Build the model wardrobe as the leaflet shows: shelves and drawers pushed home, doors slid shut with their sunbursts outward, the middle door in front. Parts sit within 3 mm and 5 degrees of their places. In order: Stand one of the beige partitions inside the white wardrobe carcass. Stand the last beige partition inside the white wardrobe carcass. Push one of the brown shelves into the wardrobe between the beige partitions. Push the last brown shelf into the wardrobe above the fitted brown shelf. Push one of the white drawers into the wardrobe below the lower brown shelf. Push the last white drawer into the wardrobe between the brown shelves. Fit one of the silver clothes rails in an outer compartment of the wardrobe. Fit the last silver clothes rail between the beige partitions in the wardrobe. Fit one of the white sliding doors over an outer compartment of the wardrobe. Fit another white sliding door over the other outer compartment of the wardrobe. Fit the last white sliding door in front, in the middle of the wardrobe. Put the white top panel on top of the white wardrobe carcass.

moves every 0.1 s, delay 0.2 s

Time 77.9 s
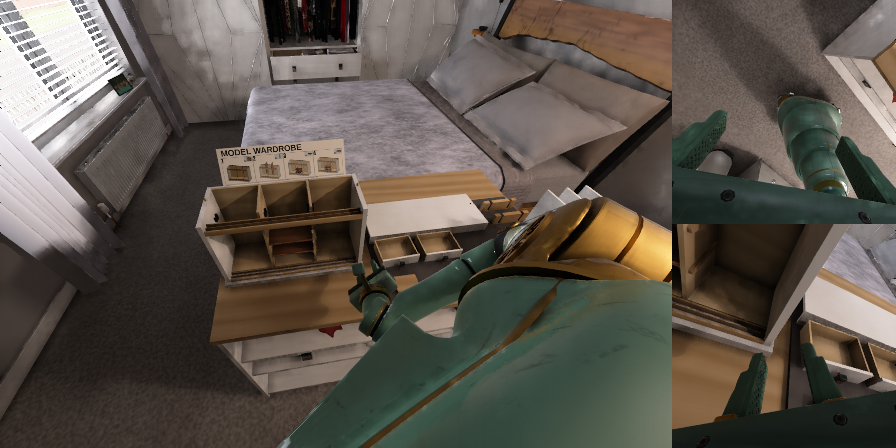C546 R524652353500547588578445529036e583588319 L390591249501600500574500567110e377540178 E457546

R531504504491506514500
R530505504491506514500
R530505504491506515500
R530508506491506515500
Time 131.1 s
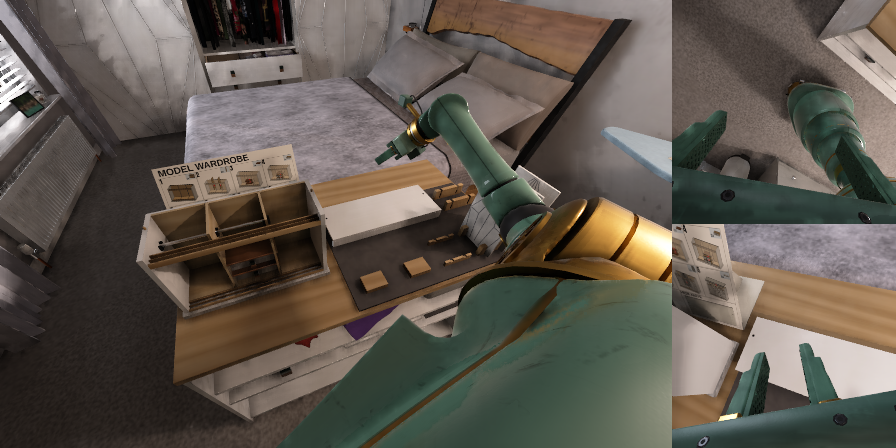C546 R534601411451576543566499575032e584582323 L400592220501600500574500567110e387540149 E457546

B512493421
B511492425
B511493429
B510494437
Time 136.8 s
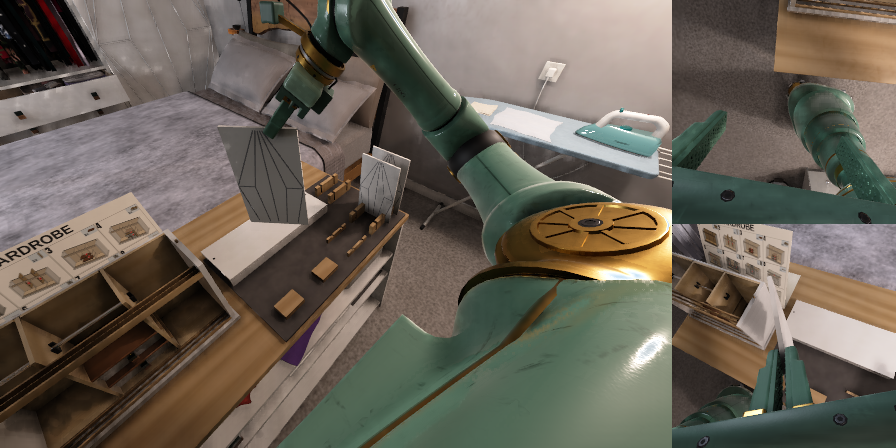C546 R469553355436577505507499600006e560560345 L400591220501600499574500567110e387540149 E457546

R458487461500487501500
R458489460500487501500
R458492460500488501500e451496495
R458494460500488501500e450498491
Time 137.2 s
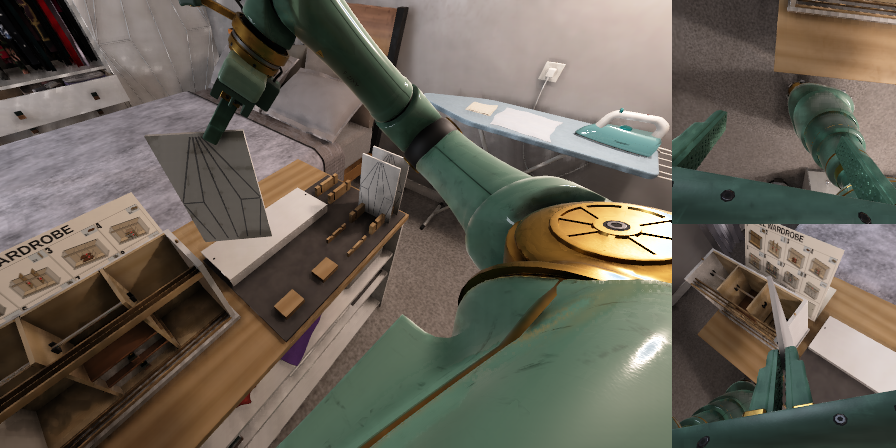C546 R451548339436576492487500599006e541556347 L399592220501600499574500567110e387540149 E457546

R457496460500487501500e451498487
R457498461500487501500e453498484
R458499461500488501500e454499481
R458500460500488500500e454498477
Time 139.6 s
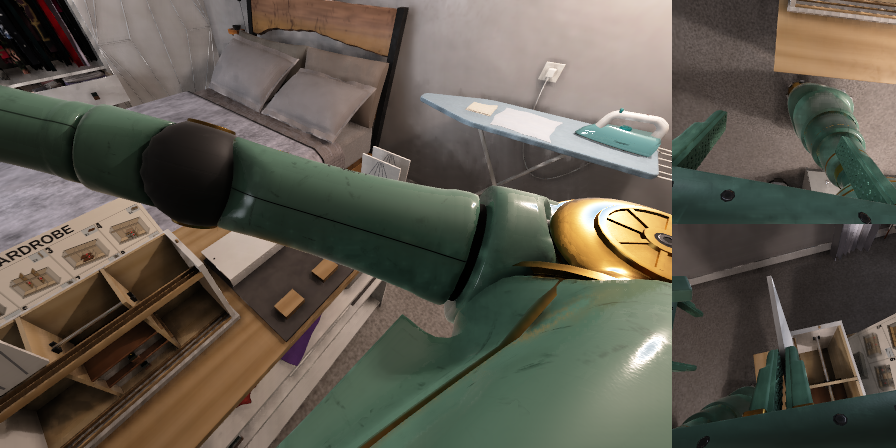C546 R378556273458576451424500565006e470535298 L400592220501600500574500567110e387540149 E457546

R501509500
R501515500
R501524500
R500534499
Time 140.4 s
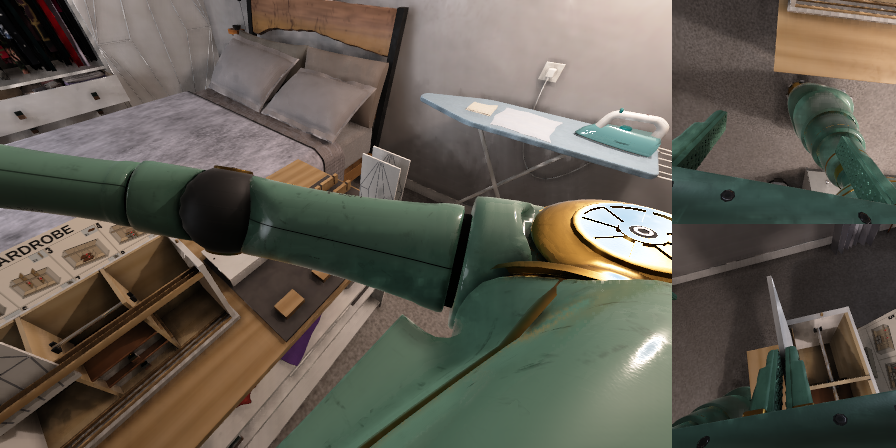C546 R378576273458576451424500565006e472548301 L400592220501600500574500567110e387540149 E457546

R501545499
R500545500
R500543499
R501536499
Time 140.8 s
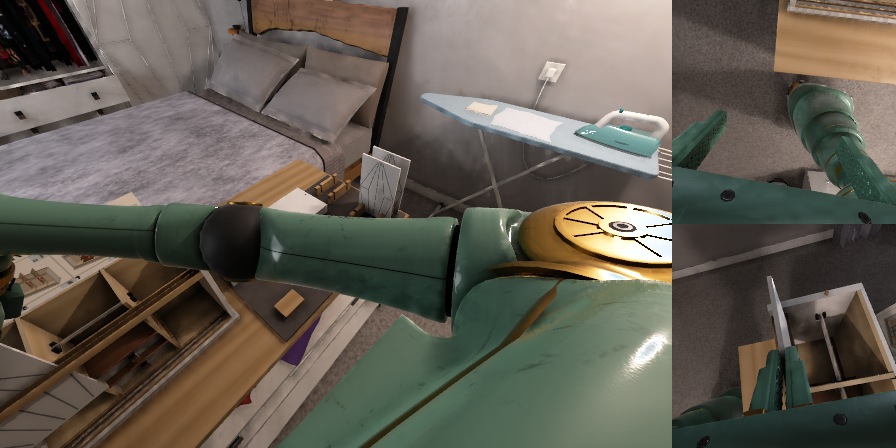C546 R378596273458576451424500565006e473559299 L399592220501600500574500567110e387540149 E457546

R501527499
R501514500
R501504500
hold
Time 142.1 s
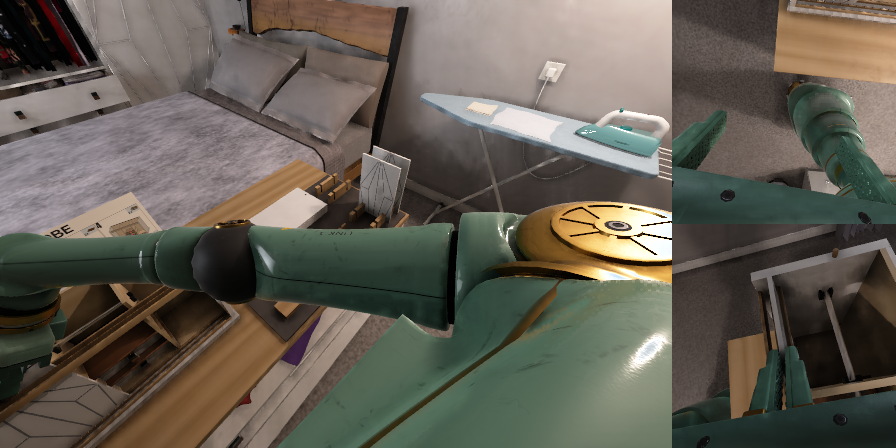C546 R377613272458576450424500564006e472561294 L400591220501600499574500567110e387540149 E457546

hold
hold
hold
R500499500500500500500
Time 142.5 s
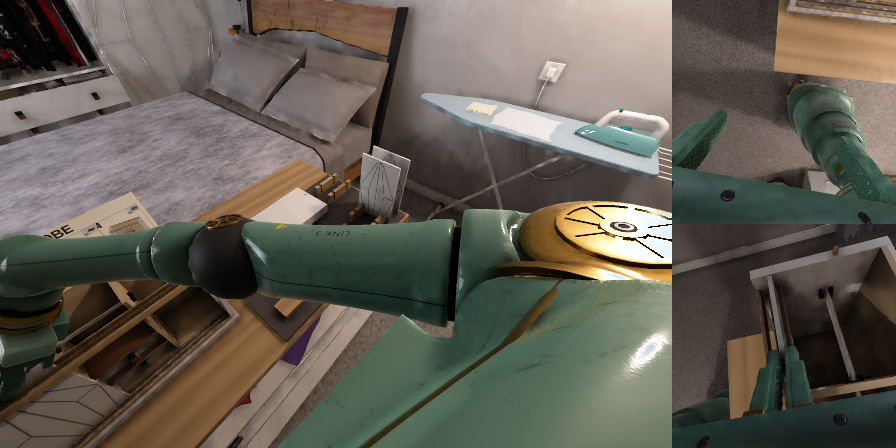C546 R377614272458576450424500565006e471560294 L400591220501600500574500567110e387540149 E457546

hold
hold
hold
R501500500500500500521
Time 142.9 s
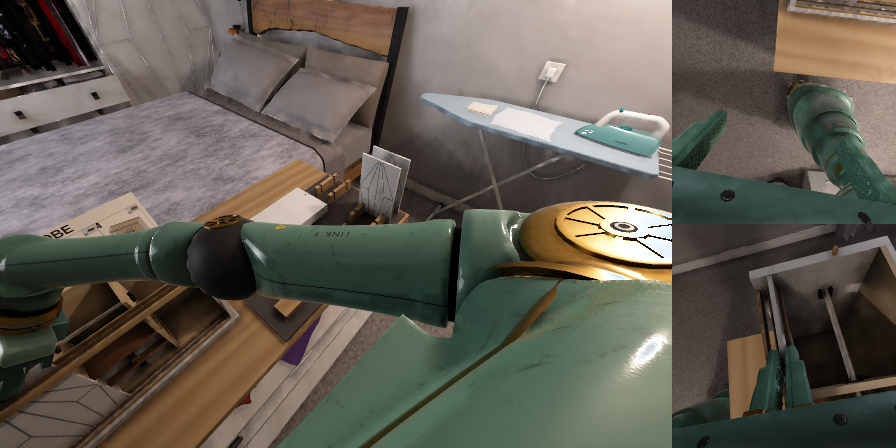C546 R377614272458576450424501565006e471560294 L400591220501600500574500567110e387540149 E457546

hold
hold
hold
R500497500
R500488500
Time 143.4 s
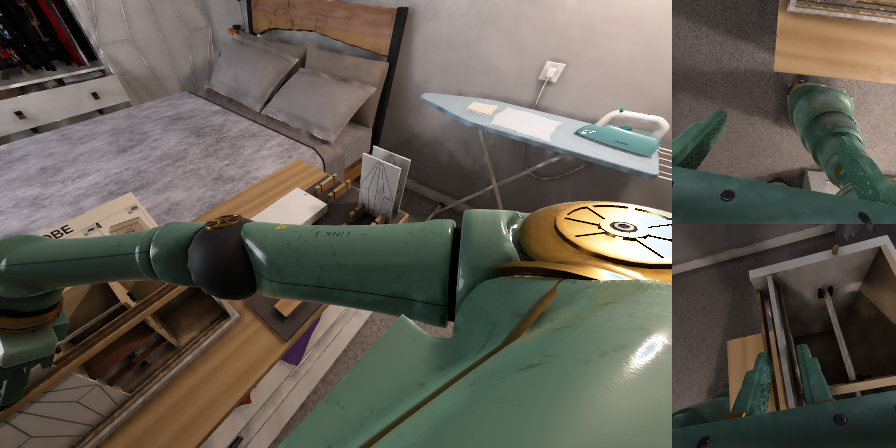C546 R377614272458576450424501565027e471560294 L400591220501600500574500567110e387540149 E457546

R501477501500500500506
R505467505500501500500
R511462511500503500500
R523471522500506500500e525491553
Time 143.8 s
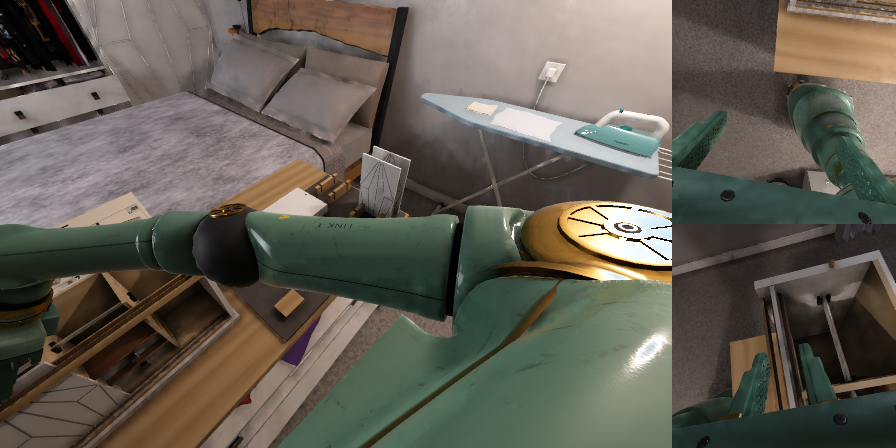C546 R377607273458576450424501565033e472559297 L400591220501600500574500567110e387540149 E457546

R533485532500509499500
R540495537499511498500
R541499538499511498500
R541501539499511498500
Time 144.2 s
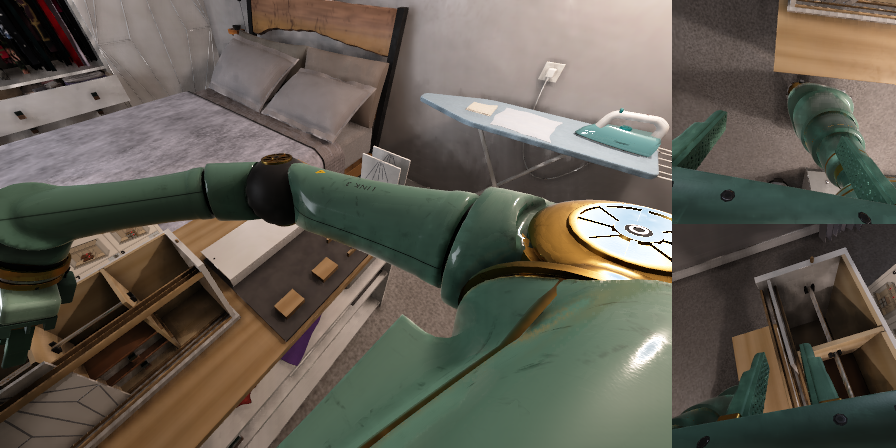C546 R388597283453577456431500573033e482555317 L399592220501600500574500567110e387540149 E457546

R541501539500511498500
R541501539500511498500e544493531
R541502539500510497500
R541502540500511497500
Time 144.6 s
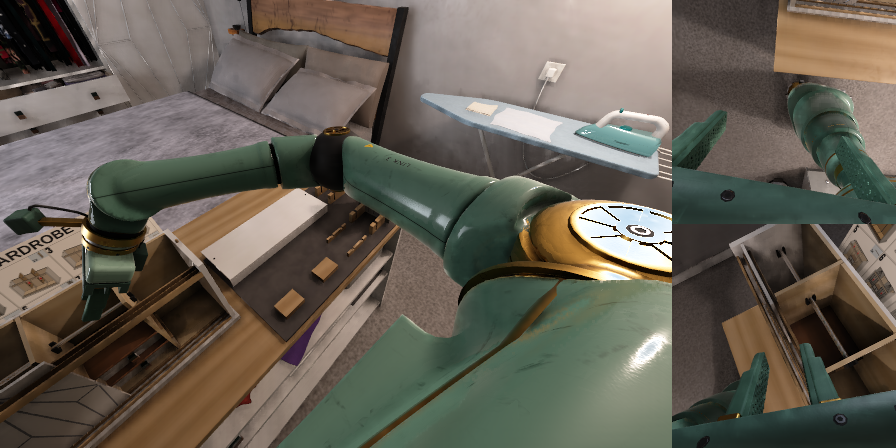C546 R405597299448577464445502583033e502555335 L400592220501600500574500567110e387540149 E457546

R541501539500511498500
R541501539500511498500
R541501539499511498500
R541502539500511498500
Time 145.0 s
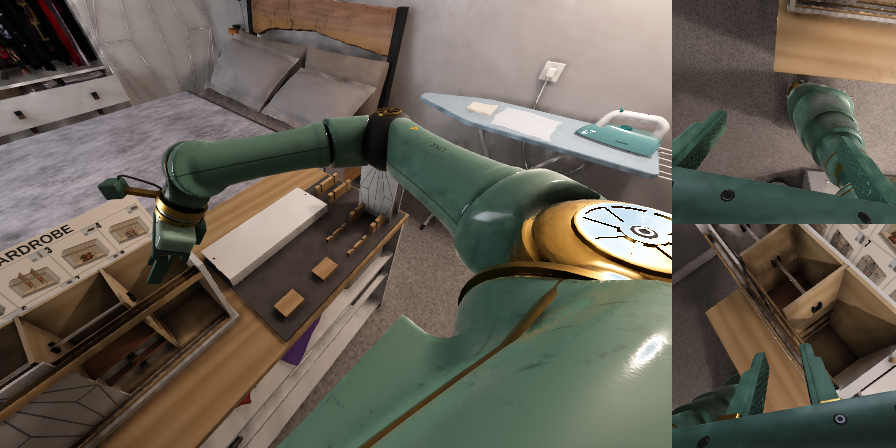C546 R422597316445579473459503591033e521552345 L400591220501600500574500567110e387540149 E457546

R541502539500511497500
R541501540500512497500
R541501540500512498500
R541501540500511498500
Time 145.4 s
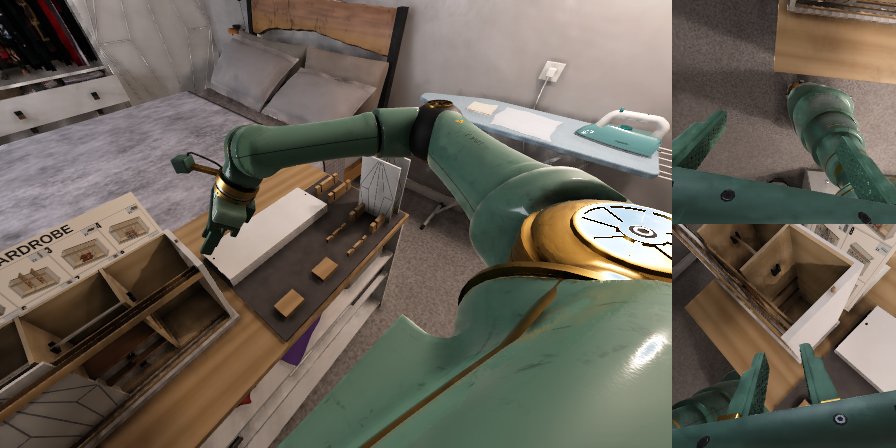C546 R440598332443580482475504597033e541551348 L400591220501600500574500567110e387540149 E457546

R541501539500511498500e539493495
R541501539500511498500e536490494
R540501538500511498500e535494492
R541501539500512498500e532496491
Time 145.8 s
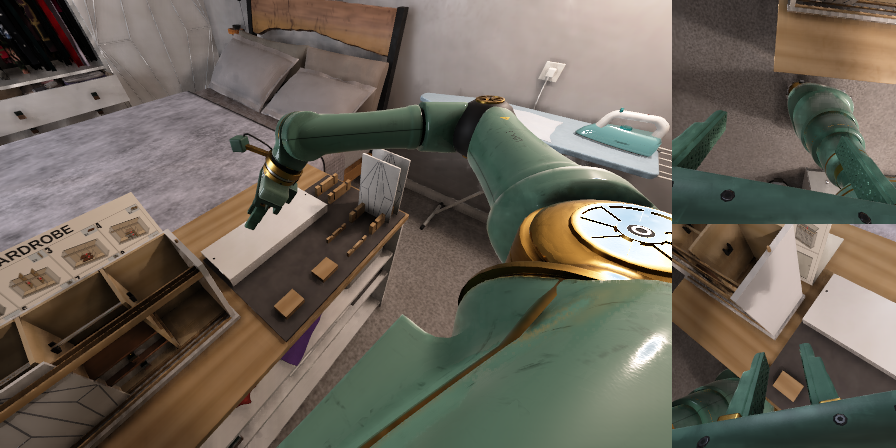C546 R457598349443582492492504600033e558549347 L399592220501600500574500567110e387540149 E457546

R541501539501512498500
R541501539501511498500
R541500539500511498500
R541500539500511498500
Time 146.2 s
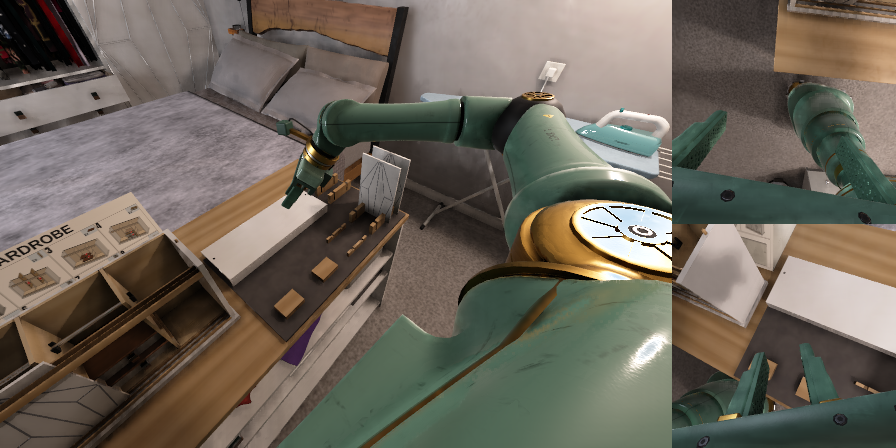C546 R475599365444583502509504600033e573546343 L400591220501600500574500567110e387540149 E457546

R541501538500511498500
R541501538501512498500
R542501539501512498500
R541500538500511498500
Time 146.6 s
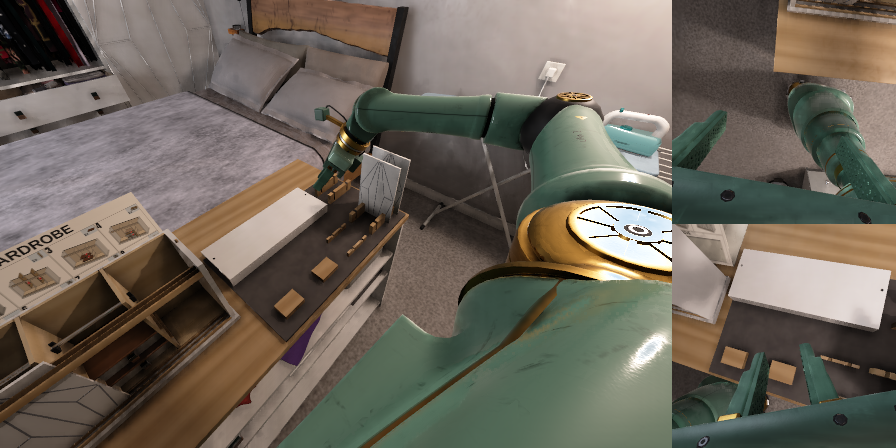C546 R492599381447584510525504597033e582545339 L400591220501600500574500567110e387540149 E457546

R541500538500511498500
R542501539501512498500
R542501539501512498500
R541500538501512498500
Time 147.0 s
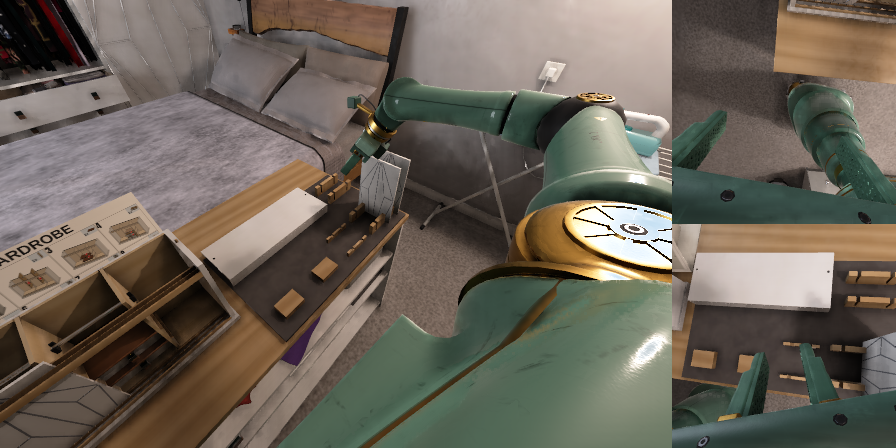C546 R510599398452586519541503591033e586544336 L400591220501600500574500567110e387540149 E457546

R541501538501511498500
R541503538500511498500
R539506536500511498500e488500508
R529515527501509498500
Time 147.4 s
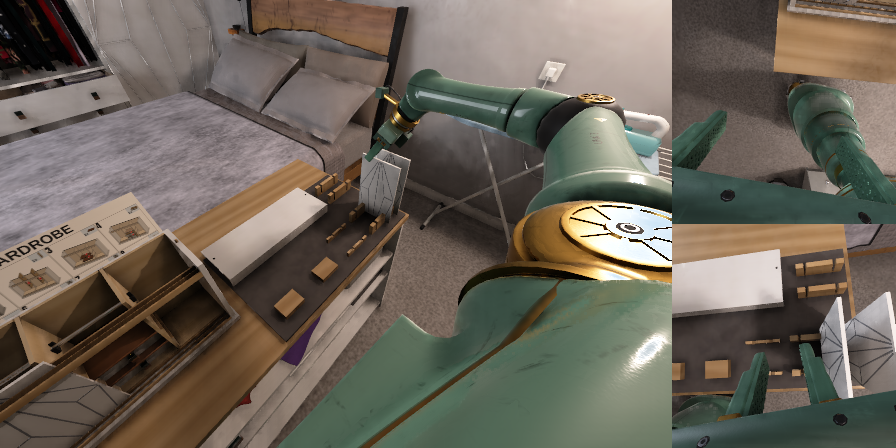C546 R528600414458587527556501583033e586544336 L400591220501600500574500567110e387540149 E457546

R518522517501506499500
R508517507
hold
R500500500
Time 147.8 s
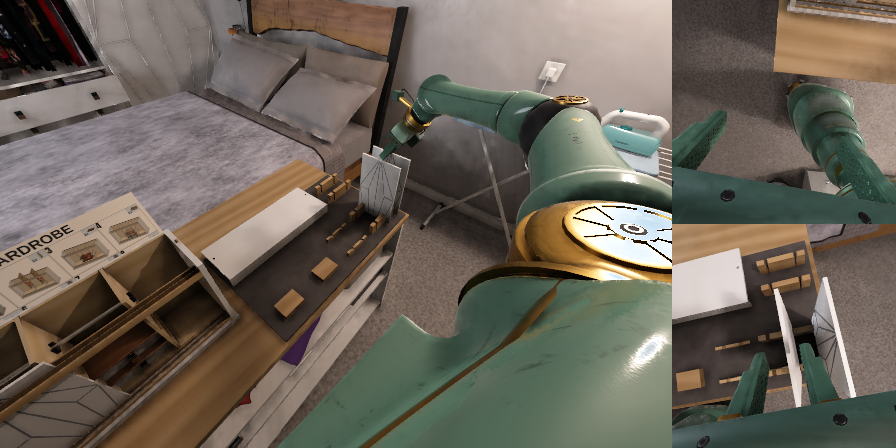C546 R539607424462587531564501576033e582546339 L400591220501600500574500567110e387540149 E457546

hold
R500501500
R500505500
R500510500
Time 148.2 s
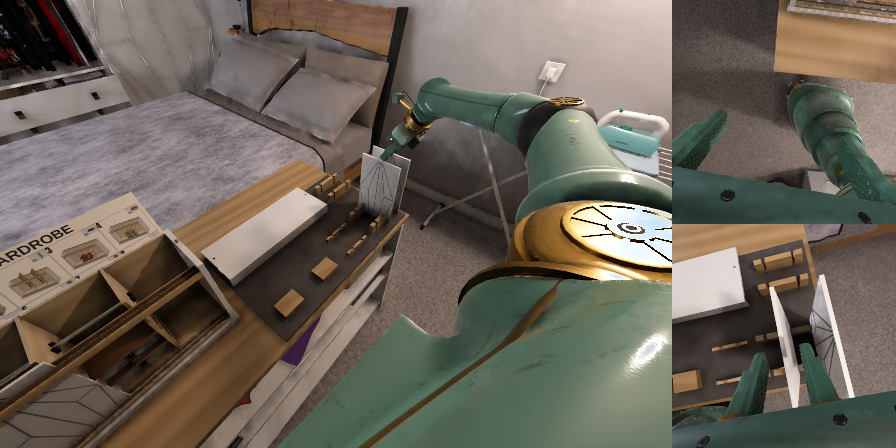C546 R540607424463587531565500576033e581546339 L399591220501600500574500567110e387540149 E457546

R500512499
R499512499
R500512499
R500511500
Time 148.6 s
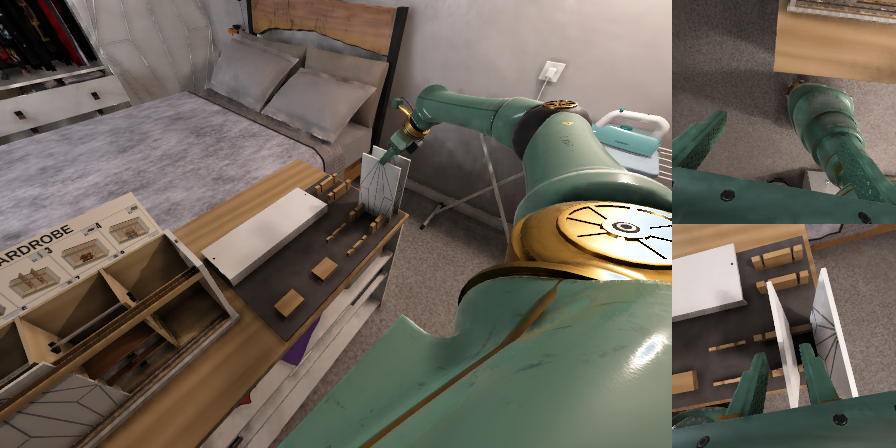C546 R540612424463587531565500576033e580548339 L400591220501600500574500567110e387540149 E457546

R501507500
hold
hold
R500499499501500500468
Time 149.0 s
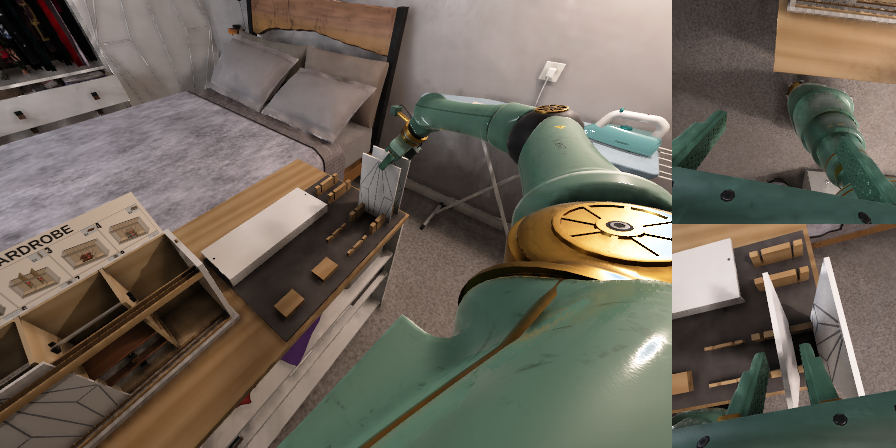C546 R540616424463587531565500576033e579549340 L400591220501600500574500567110e387540149 E457546

hold
hold
hold
hold
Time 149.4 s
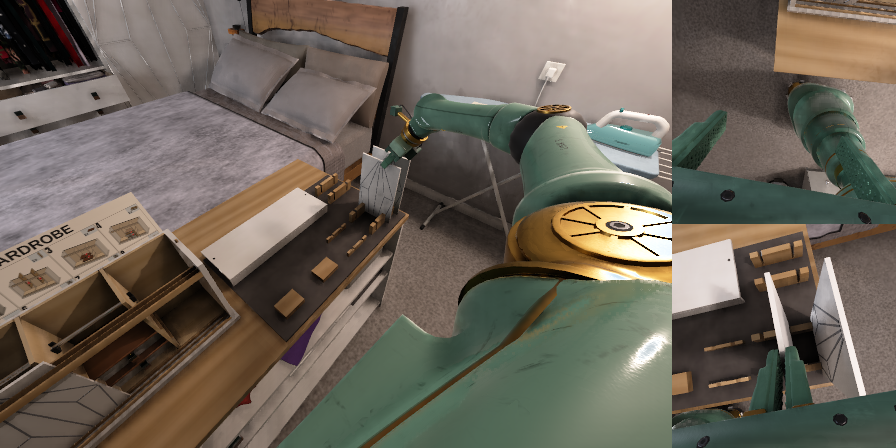C546 R539616424462587532565500576006e580549339 L400591220501600500574500567110e387540149 E457546

hold
R500487500
R500473500
R500463500
R499460499
R493459497500498500500
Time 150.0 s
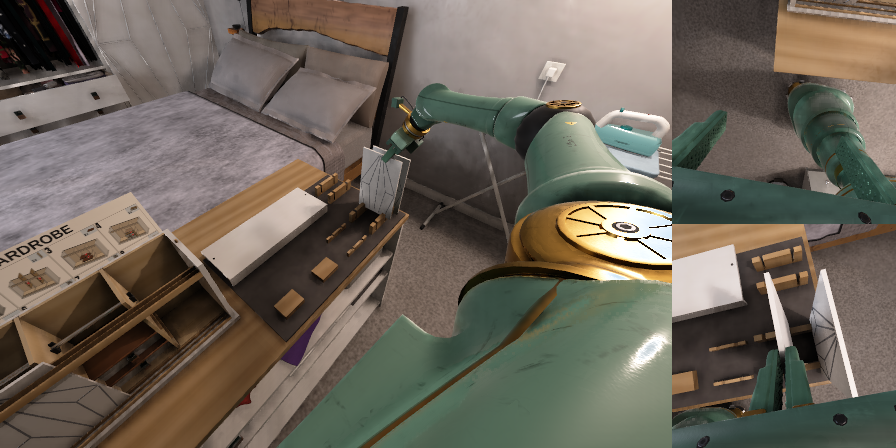C546 R539608424463587532565500576006e581547339 L400591220501600499574500567110e387540149 E457546

R486460492500495500500
R473462485500490501500
R463464478500487501500
R458465475500485501500
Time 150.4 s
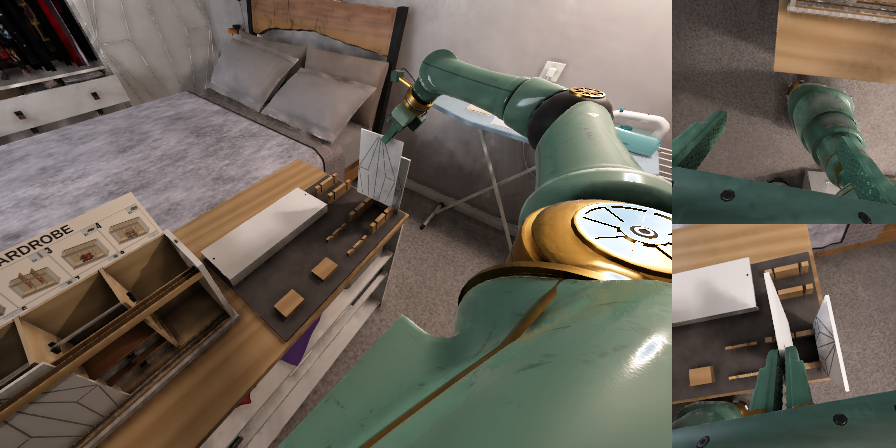C546 R536592422462587530561499579006e583543338 L399591220501600499574500567110e387540149 E457546

R457466475500485501500
R457466475500485501500e489491506
R457466474500485500500e486489507
R457466473500485500500e483489508
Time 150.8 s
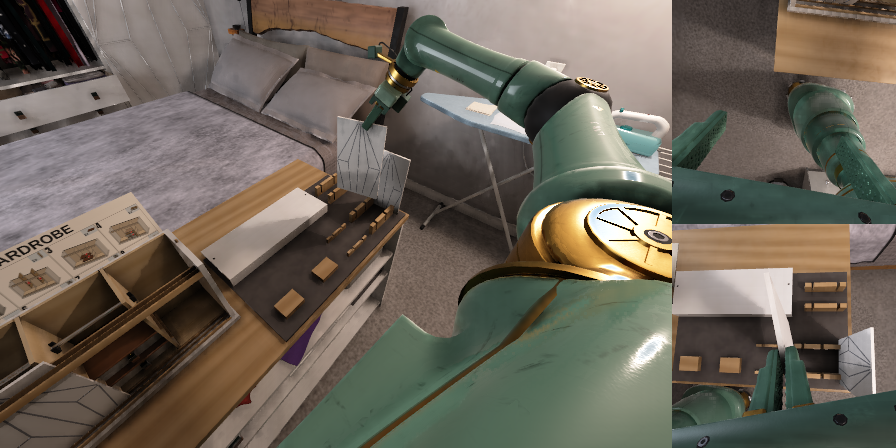C546 R518577412456587521543500590006e581540339 L399591220501600499574500567110e387540149 E457546

R457467472500484501500
R457468472500484501500
R457471471500485501500
R457474468500485500500
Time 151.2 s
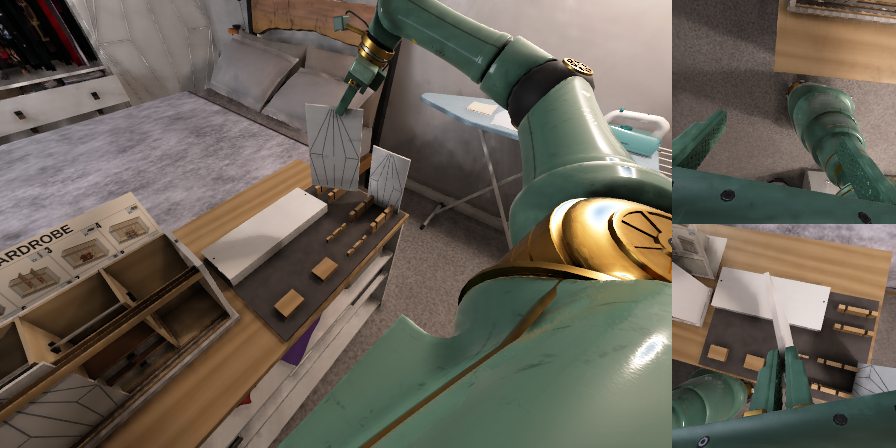C546 R501563401452587511522499597006e575536343 L400591220501600499574500567110e387540149 E457546

R457476466500484500500
R457479464500484501500
R458482463500484501500
R459485462500485500500e473489503
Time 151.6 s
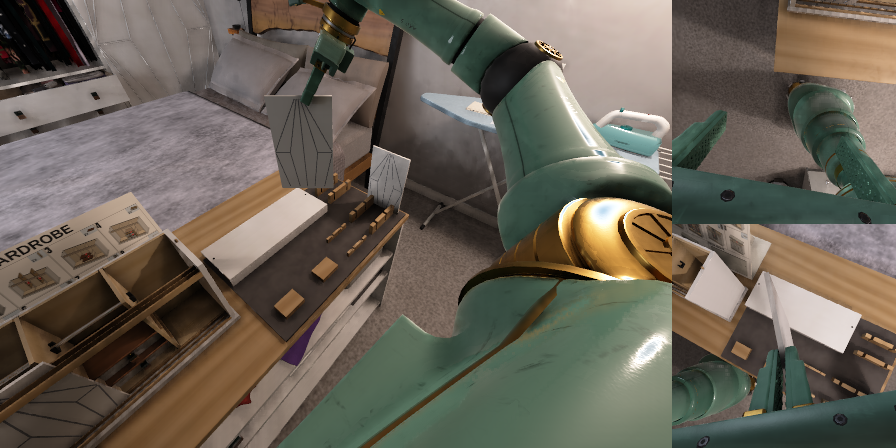C546 R482552388451587500500499600006e564531346 L400591220501600499574500567110e387540149 E457546

R459488460500485500500e472488502
R459492458500485500500
R461495458500485501500
R461496457499485501500
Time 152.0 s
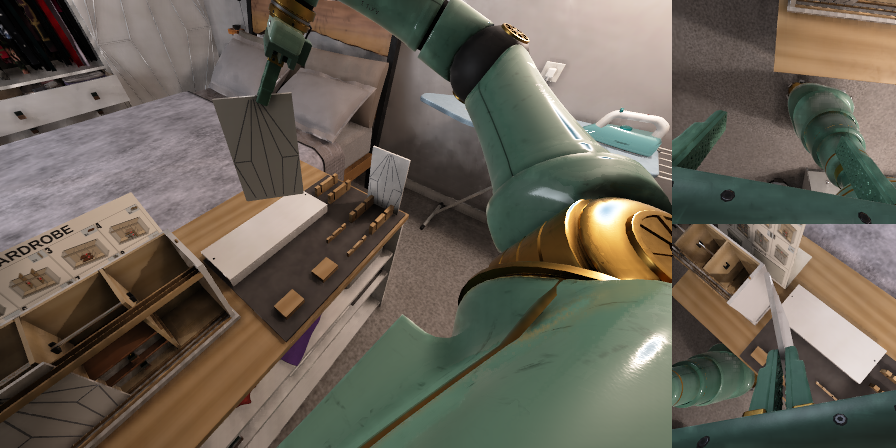C546 R464547371453588490477499597006e552527348 L399592220501600500574500567110e387540149 E457546

R463498457499486500500
R463500456500486500500
R462500456500486501500
R462500456500486501500
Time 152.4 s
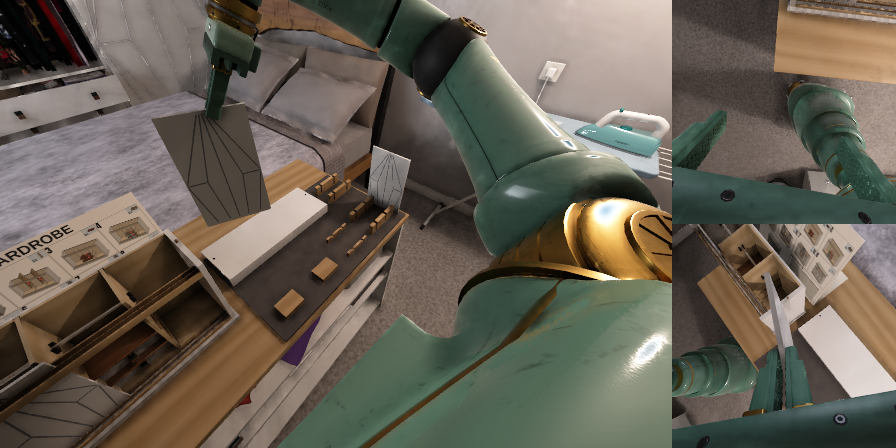C546 R448546353456587479457500590006e538526348 L400591220501600499574500567110e387540149 E457546

R462500456500486500500
R463500456500486500500
R463500457500486500500
R466501461500487501500
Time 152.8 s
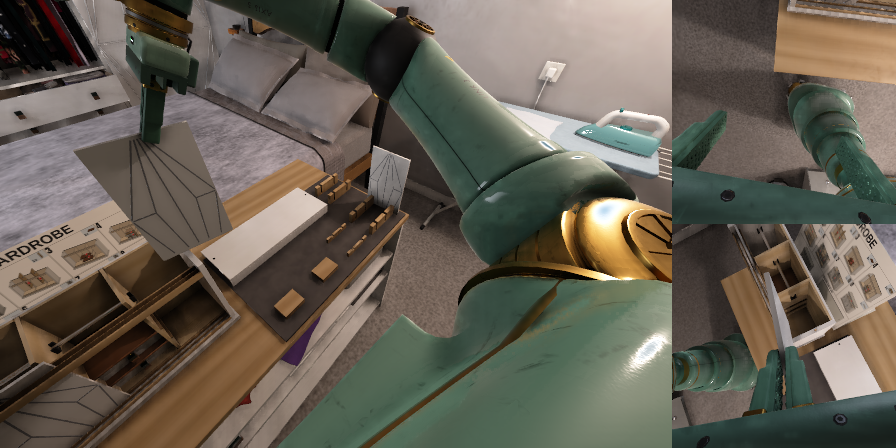C546 R431547334462587470439500579006e522525344 L400591220501600499574500567110e387540149 E457546

R471504465500489501500e466498482
R480510476500492501500
R489514487500495500500
R497510496
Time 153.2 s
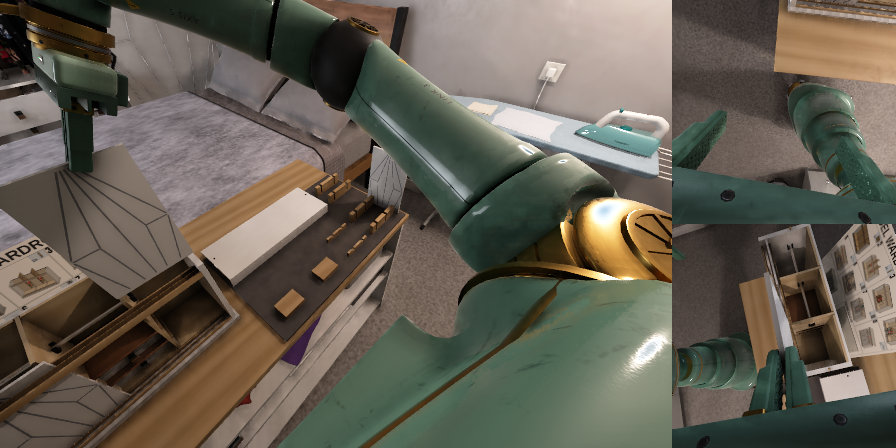C546 R417548319468587464425500566006e505524337 L400591220501600499574500567110e387540149 E457546

hold
R501499500
hold
R501500500
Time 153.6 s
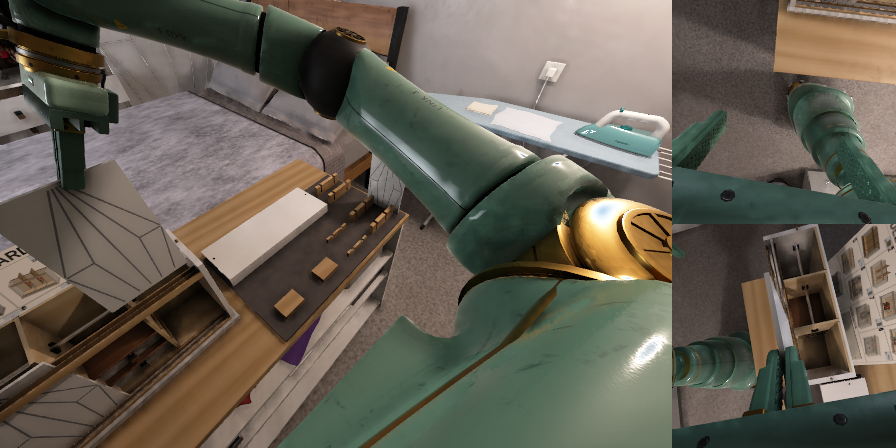C546 R415552317469587463423500564006e501526335 L400591220501600500574500567110e387540149 E457546

R502508501
R503516501
R502515500
R501510500
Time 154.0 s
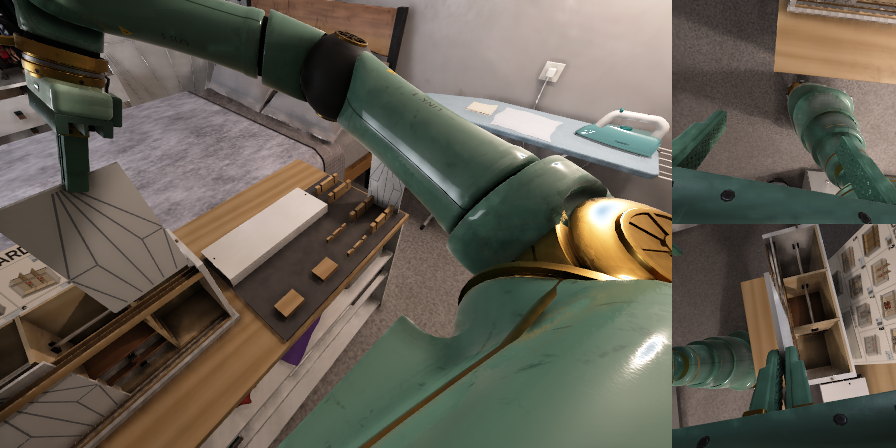C546 R416554317469588463424500564006e502527336 L400591220501600500574500567110e387540149 E457546

R501507500
R501509500
R501517500
R501526500
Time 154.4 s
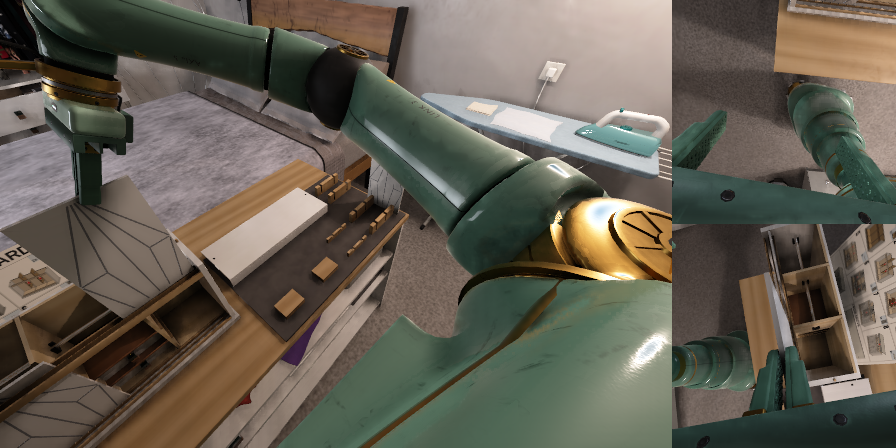C546 R416559317469587463424500565006e503531337 L400591220501600500574500567110e387540149 E457546

R501535500
R501540500
R501544501
R501544501
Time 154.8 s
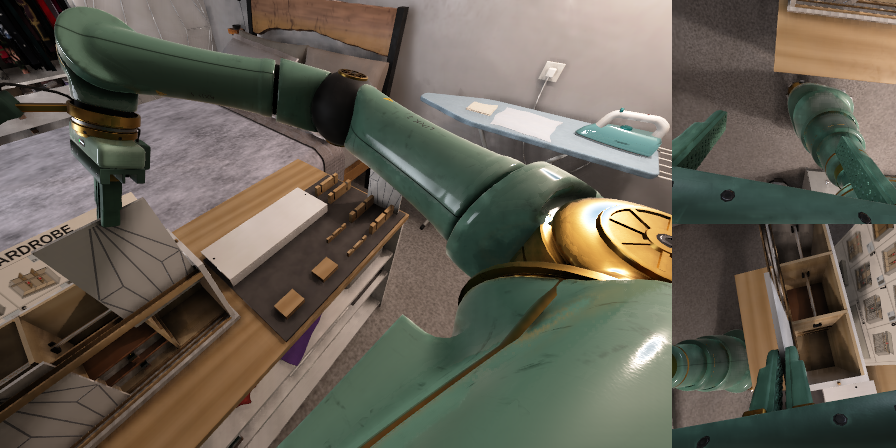C546 R416572317468587463424500564006e504537338 L400591220501600500574500567110e387540149 E457546

R502545500e505524500
R502545500e505523499
R502544500e503525497
R501542500e503523496
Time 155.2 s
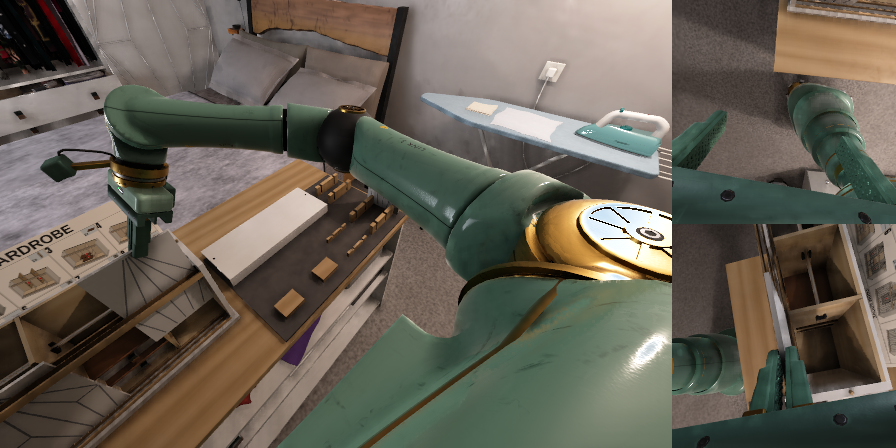C546 R416591318468587463424500565006e505549339 L400591220501600500574500567110e387540149 E457546

R501536500
R501527500500500500500
R501514500
hold
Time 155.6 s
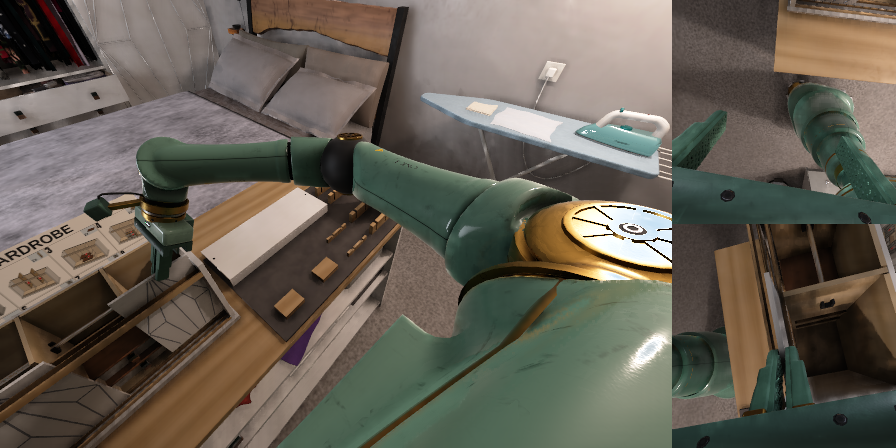C546 R416608318468587463424500565006e506558337 L400591220501600500574500567110e387540149 E457546

hold
hold
R501500500
R501502500
R501504500
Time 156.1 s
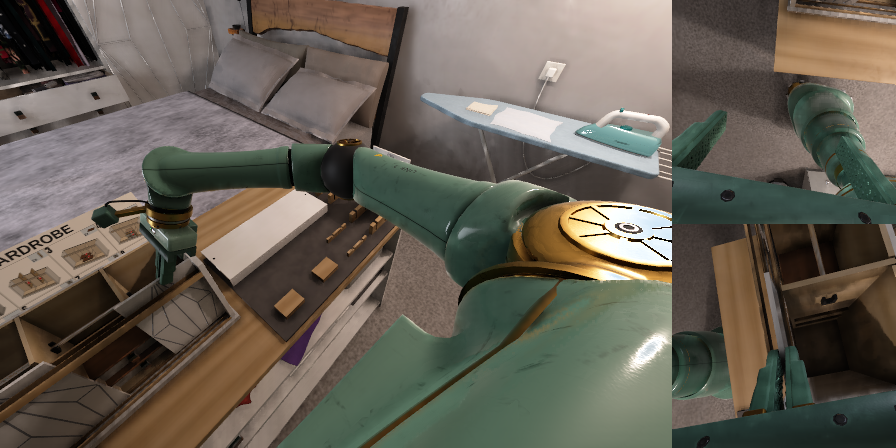C546 R416611318468587463424500565006e506560337 L400591220501600500574500567110e387540149 E457546

R501505500
R501505500
R501505500
R500505500
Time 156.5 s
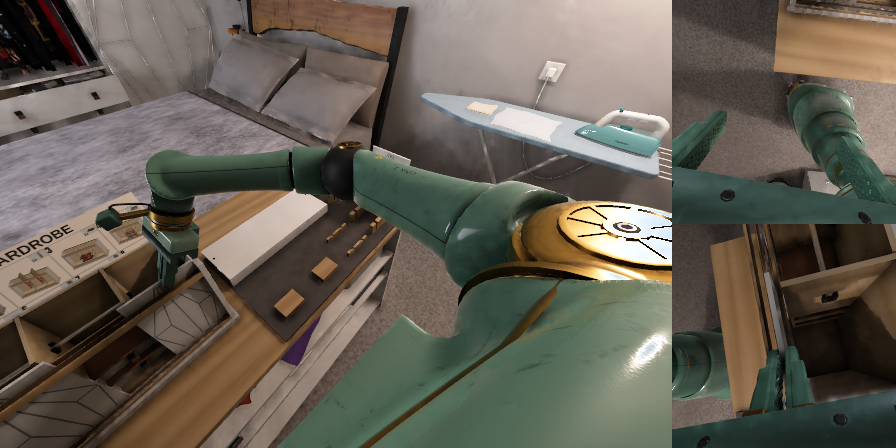C546 R416613318468587463424500565006e506561336 L400591220501600500574500567110e387540149 E457546

R500504500
hold
hold
R500500500
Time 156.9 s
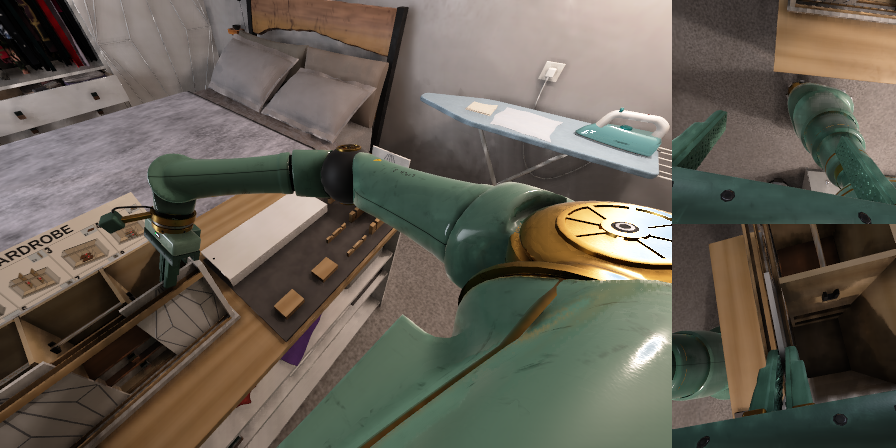C546 R416614318468587463424500565006e506562336 L399591220501600500574500567110e387540149 E457546

hold
hold
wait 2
R500499500
hold
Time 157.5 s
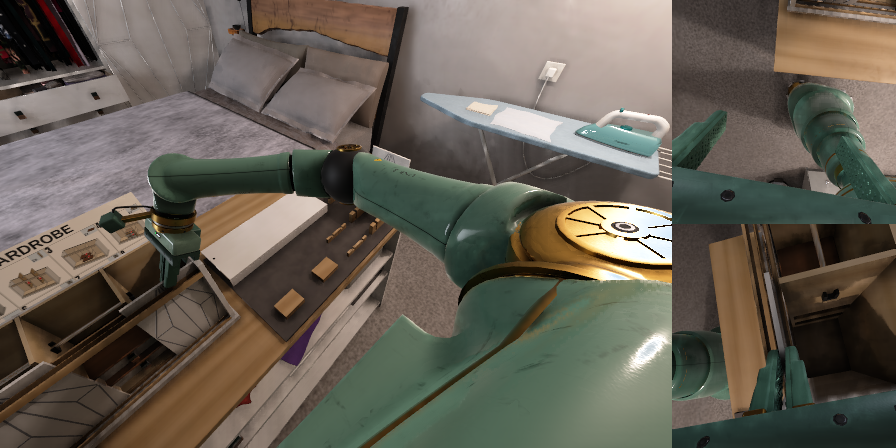C546 R416614318468587463424500565006e506562336 L400591220501600500574500567110e387540149 E457546

hold
hold
R501500500500500500521
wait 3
R500496500
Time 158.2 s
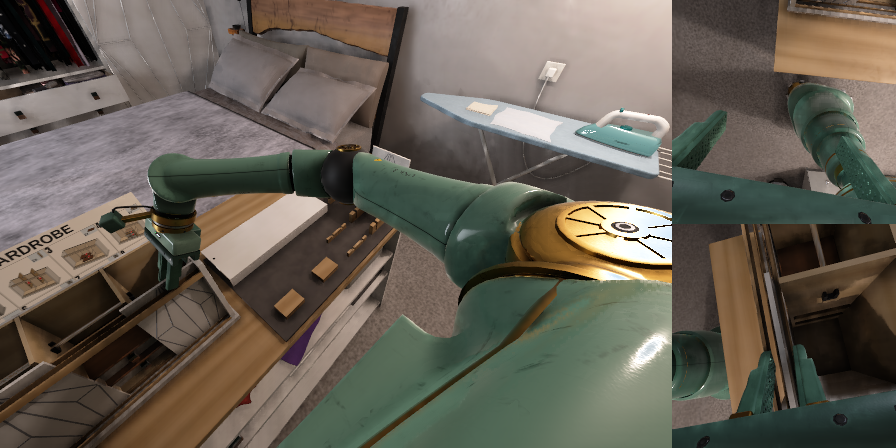C546 R416614318468587463424500565027e506562336 L400591220501600500574500567110e387540149 E457546

R500486499
R502474500500501501506
R506464504500502501500
R513463511500504500500
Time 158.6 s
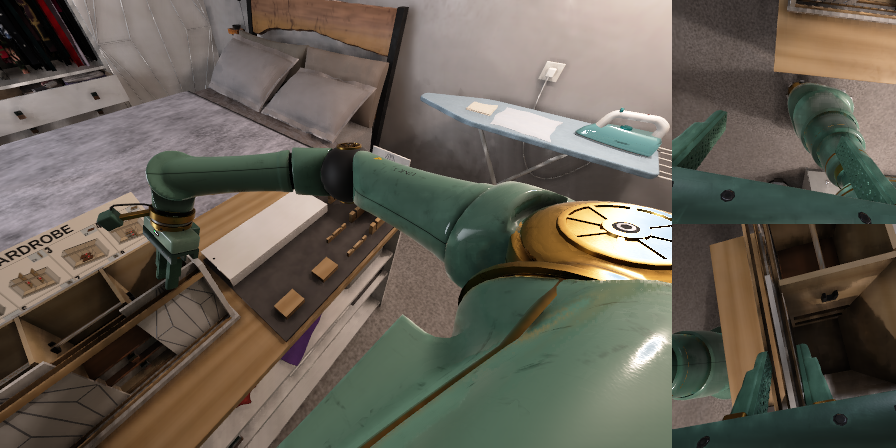C546 R416612318468587463424500565027e506561336 L400591220501600500574500567110e387540149 E457546

R526473523500508500500
R536487532499512500500
R541496537499514501500
R542500538499514501500
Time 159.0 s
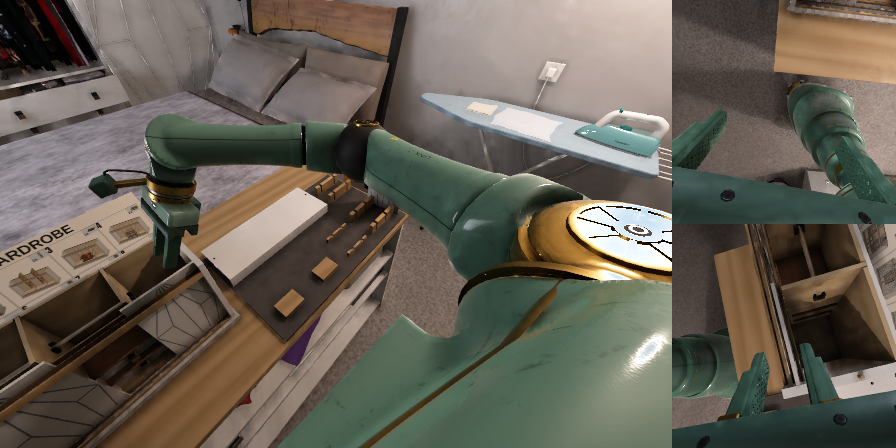C546 R422598323465587466428499570033e514554342 L400591220501600500574500567110e387540149 E457546

R543501538500514500500
R542501538500515500500
R542501537500515500500e547494503
R543501537499514500500
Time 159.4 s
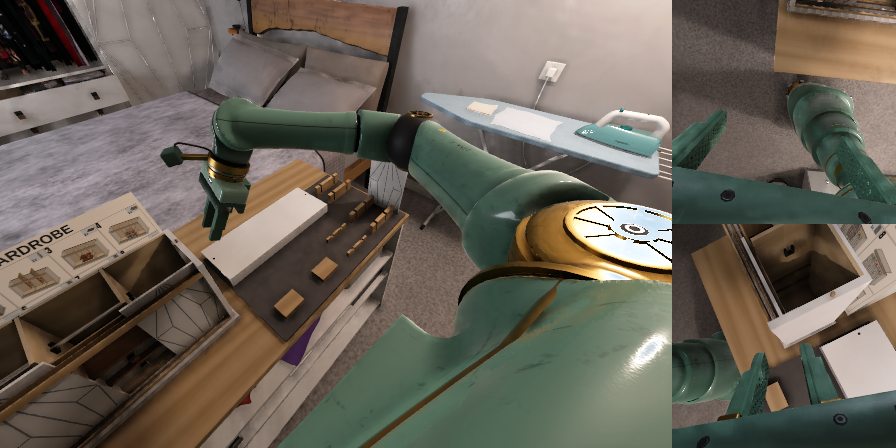C546 R440597339457587474445498583033e535554347 L400591220501600500574500567110e387540149 E457546

R543501538499514500500
R542501538500514500500
R542502537500514500500
R542501538500514501500
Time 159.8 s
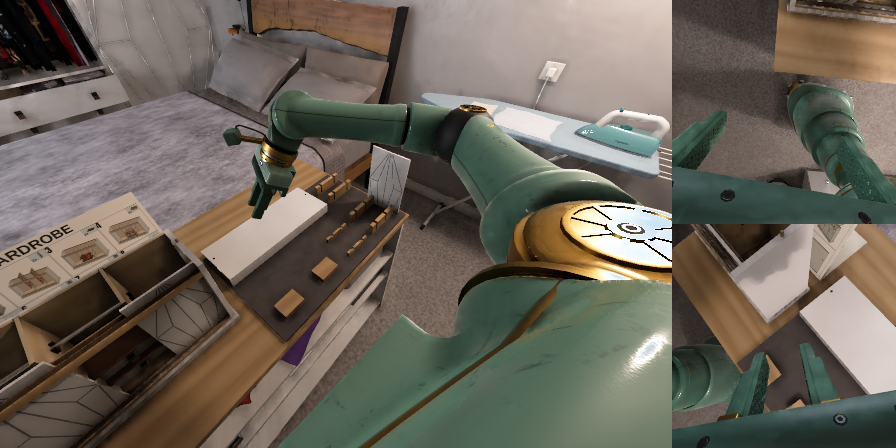C546 R458597355452586483464499593033e555552347 L400591220501600500574500567110e387540149 E457546

R542501538500515501500
R543501538500515500500
R543501538500515500500
R543501538500514500500
